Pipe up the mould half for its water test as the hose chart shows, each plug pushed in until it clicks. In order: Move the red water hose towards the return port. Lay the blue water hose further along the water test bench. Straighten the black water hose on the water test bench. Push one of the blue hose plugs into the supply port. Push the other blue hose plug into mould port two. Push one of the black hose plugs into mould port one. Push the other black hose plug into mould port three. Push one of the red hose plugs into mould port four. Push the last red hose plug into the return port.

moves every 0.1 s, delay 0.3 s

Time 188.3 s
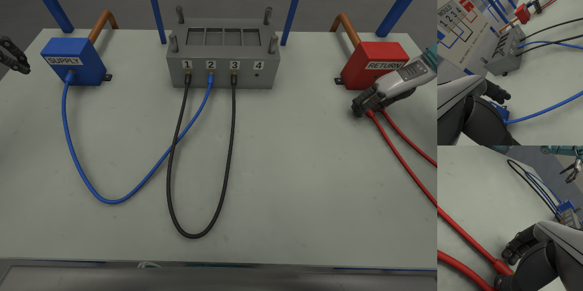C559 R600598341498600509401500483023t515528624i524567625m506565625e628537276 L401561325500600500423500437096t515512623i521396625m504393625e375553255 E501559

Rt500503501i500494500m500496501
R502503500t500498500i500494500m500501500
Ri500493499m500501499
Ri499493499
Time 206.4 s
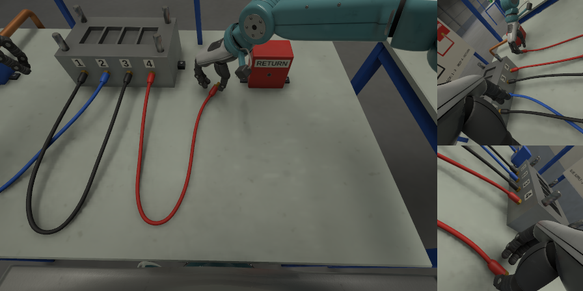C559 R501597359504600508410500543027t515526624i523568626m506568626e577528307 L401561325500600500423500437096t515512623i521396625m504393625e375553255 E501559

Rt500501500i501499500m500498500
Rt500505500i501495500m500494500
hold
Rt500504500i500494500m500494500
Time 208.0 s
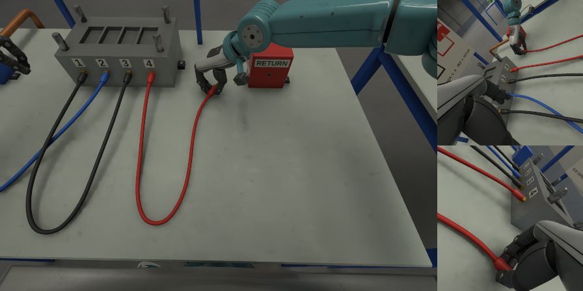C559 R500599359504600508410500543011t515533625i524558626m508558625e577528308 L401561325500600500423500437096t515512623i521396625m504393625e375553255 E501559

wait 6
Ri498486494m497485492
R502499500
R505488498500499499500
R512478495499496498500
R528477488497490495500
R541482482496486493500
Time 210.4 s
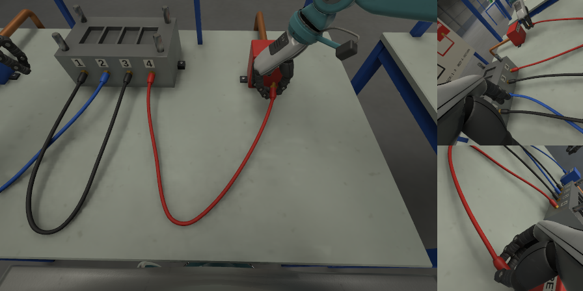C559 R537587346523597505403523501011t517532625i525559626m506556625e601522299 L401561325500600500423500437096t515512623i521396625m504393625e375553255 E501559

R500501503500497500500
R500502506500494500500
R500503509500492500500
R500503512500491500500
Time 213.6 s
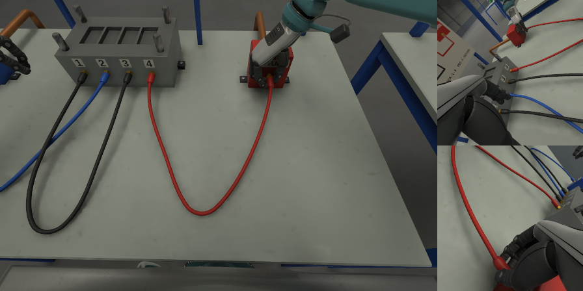C559 R537589358522597509403523487010t516532625i525559626m505556625e591527304 L401561325500600500423500437096t515512623i521396625m504393625e375553255 E501559

R501501499t499499500i499501500m502502500
R501501496t498498500i499502500m501502500
R500502492500502500500i499502500m500502500
R500502488500505500500t499496499i499505499m500505500
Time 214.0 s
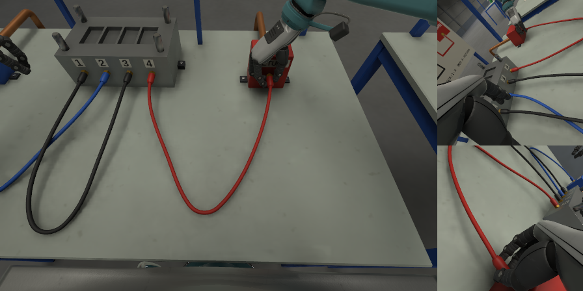C559 R537588358522597509403523487014t518531625i525561626m505558625e591527304 L401561325500600500423500437096t515512623i521396625m504393625e375553255 E501559

R499502483499507500500t499498499i499504499m500505500
R499502481499508500500t498507499i500494499m501497500
R499503483499508500500t499507500i500495500m501496500
R499502488500506500500i500495500m500495500
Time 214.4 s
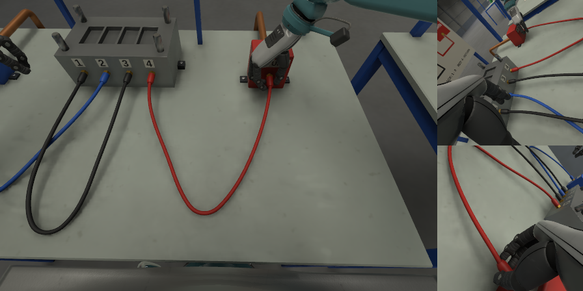C559 R537589354522597508403523492020t516528625i524564626m506562625e596526302 L401561325500600500423500437096t515512623i521396625m504393625e375553255 E501559

Rt500504500i500495500m500495500
R500500500t500505500
R500500502i500495500m500495500
R500500503t500505500i499494500m500495500
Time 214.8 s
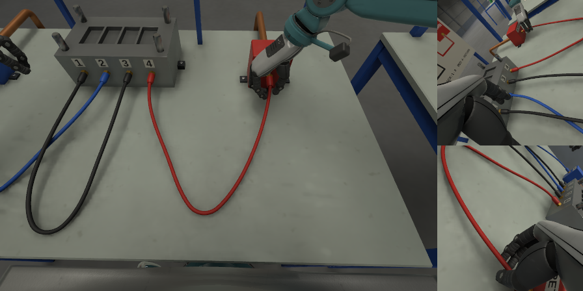C559 R536590348523597506403523501010t515534624i524560625m506558625e600524300 L401561325500600500423500437096t515512623i521396625m504393625e375553255 E501559

R500500503t500506500i499493500m500494500
R501500504t499502499i499491498m500493499
R501499504t499504498i499494498m500494498
R501498505t501523492i496486495m498489494
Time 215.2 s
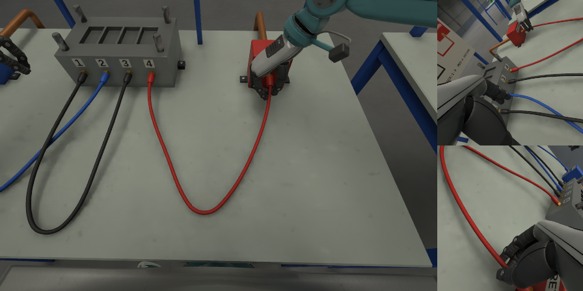C559 R536590348523597505403523501005t516536625i525557627m507554626e599524300 L401561325500600500423500437096t515512623i521396625m504393625e375553255 E501559

R501497506t503539483i494480492m497483490
R501497507t506548473i492475488m497478485
R501498509
R501499510i494474487
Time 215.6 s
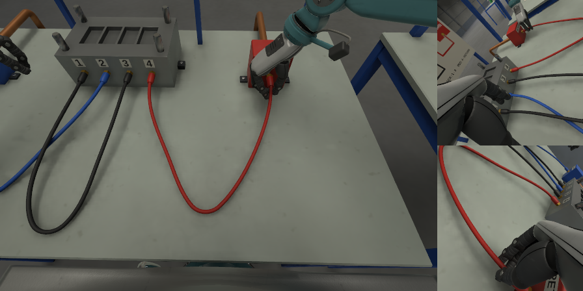C559 R536589349523597505403523501002t515536625i525554627m507553627e599524301 L401561325500600500423500437096t515512623i521396625m504393625e375553255 E501559

R501499512
R501499513
R502499514i492476488
R502499514t505543474e494498502
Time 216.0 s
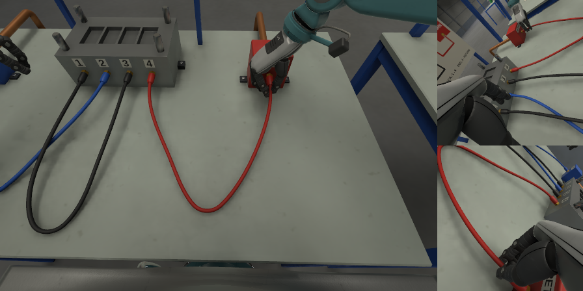C559 R536589350523597504403523501000t517538625i525553627m507553627e597525301 L401561326500600500423500437096t515512623i521396625m504393625e375553255 E501559

R501499514
R501498515
R502499515
hold
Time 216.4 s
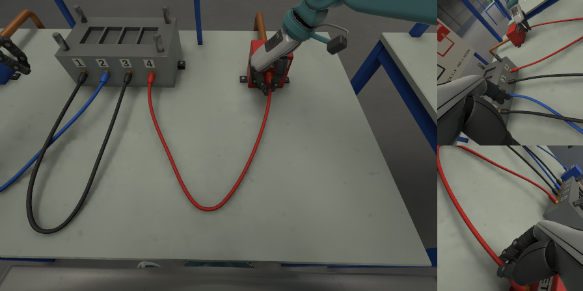C558 R536589352523597504403523500000t517540625i525554627m507552626e596525303 L401561326500600500423500437096t515512623i521396625m504393625e375553255 E501559

hold
R502498513
R502498507
R502497501
R501498499
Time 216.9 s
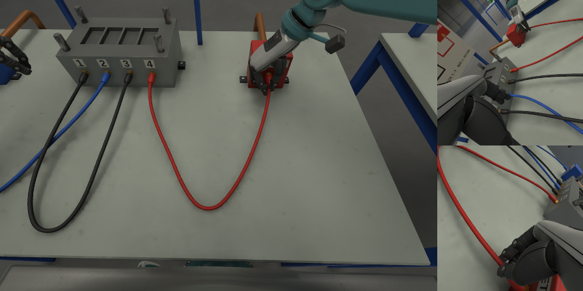C558 R536590352523597503403523500000t517540624i526554627m507552626e595526303 L401561326500600501423500437096t515512623i521396625m504393625e375553255 E501559

R500498499t505542475
Rt503532484i494482492m498485490
Rt500510495i497497497m500499496
Rt499493500i499507499m500509499
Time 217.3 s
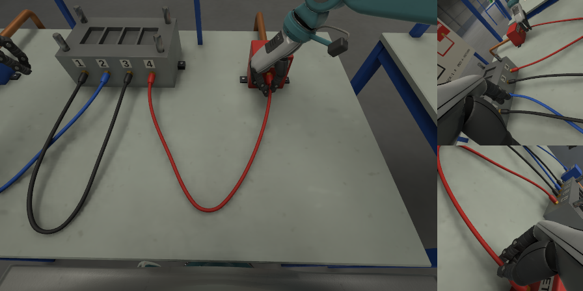C559 R536589350523597505403523501000t517540624i525554627m506552626e598525301 L401561326500600500423500437096t515512623i521396625m504393625e375553255 E501559

Rt498490500i500508499m498510499
Rt496490500i500508499m499509500
Ri500504499m500504500
Rt499498500i500501500m500500501
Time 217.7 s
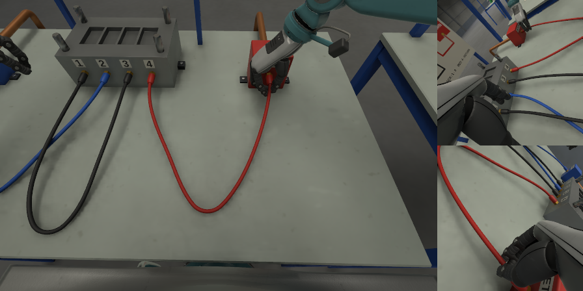C559 R536589350523597505403523501006t518537624i523558626m507558625e598524301 L401561326500600500423500437096t515512623i521396625m504393625e375553255 E501559

R500499500t500498500i500502500m500502500
R499492499t500496500i500504500m500504500
R498483498i500504500
R501474494e504485496
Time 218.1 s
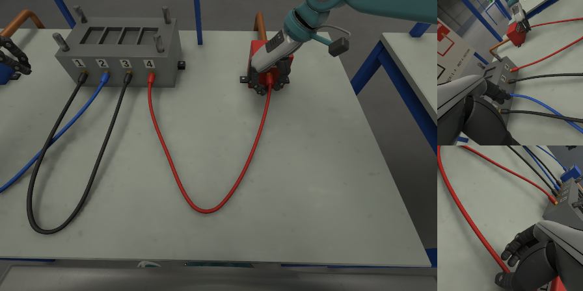C559 R536589350523597505403523501019t515529624i524564625m506564626e598524301 L401562326500600500423500437096t515512623i521396625m504393625e375553255 E501559

R506470491m500501500e509482492
R510469488e512483490
R511469487e514485488
R512470486e513485488
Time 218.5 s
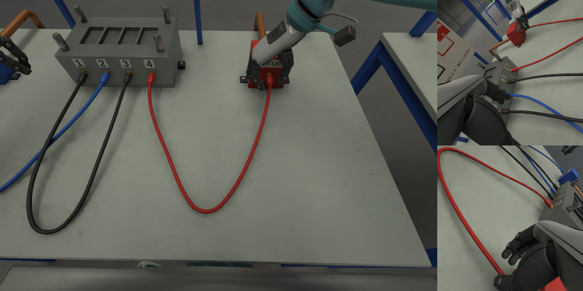C559 R537580348523597506403523501027t514526624i524568625m506568625e600518299 L401561325500600500423500437096t515512623i521396625m504393625e375553255 E501559

R513470487
R513471486
R513472487
R511477490
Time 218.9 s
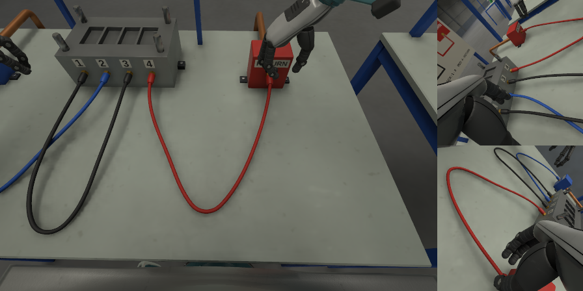C559 R542567343523597506403523501027t514525624i524568625m506568625e606512293 L401562326500600500423500437096t515512623i521396625m504393625e375553255 E501559

R507483492
R504491496
hold
hold
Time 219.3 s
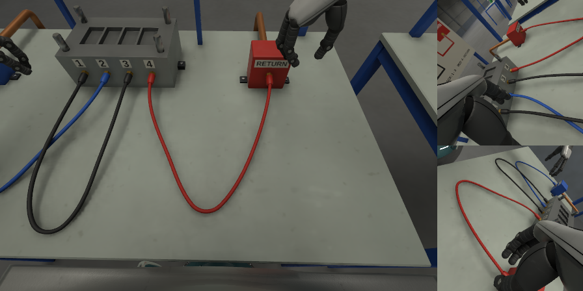C559 R546556338523597506403523501027t514525624i524568625m506568625e610509289 L401562326500600500423500437096t515512623i521396625m504393625e375553255 E501559

hold
hold
hold
hold
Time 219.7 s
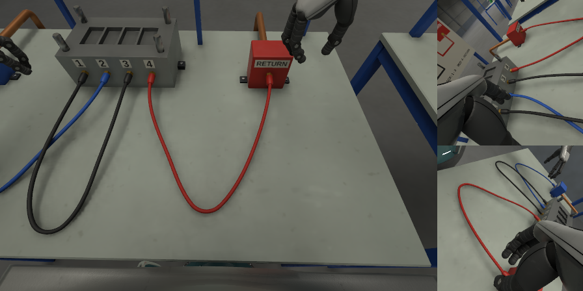C559 R547555337523597505403523501027t514525624i524568625m506568625e610509289 L401562326500600500423500437096t515512623i521396625m504393625e375553255 E501559

hold
hold
hold
hold
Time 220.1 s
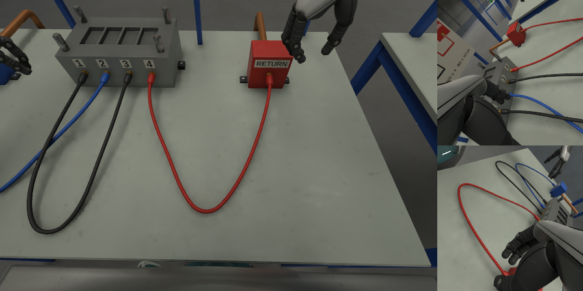C559 R547555337523597505403523501027t514525624i524568625m506568625e610509289 L401562326500600500423500437096t515512623i521396625m504393625e375553255 E501559

hold
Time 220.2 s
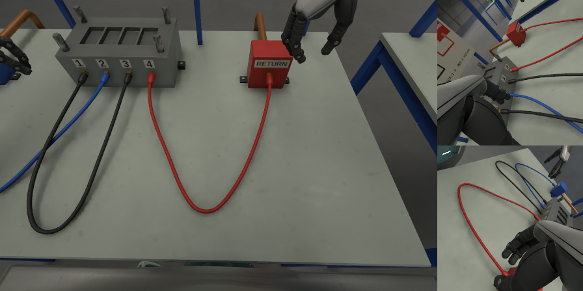C559 R547555337523597505403523501027t514525624i524568625m506568625e610509289 L401562326500600500423500437096t515512623i521396625m504393625e375553255 E501559

hold
hold
hold
hold
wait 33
done
